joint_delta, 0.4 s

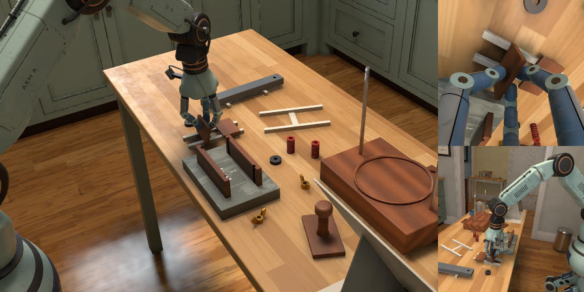R joints -37 37 86 -10 46 37, 443 340 54, 5 1 -100, 99 11 5, 16, tips 0 -16 147, 13 7 147, -15 8 147. Torso joints 228. Base. Camera 221 -783 779, 18 80 -57, 96 -27 -8

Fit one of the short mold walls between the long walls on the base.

R499493515498493503484t500510497i489494495m511494495 B500500500
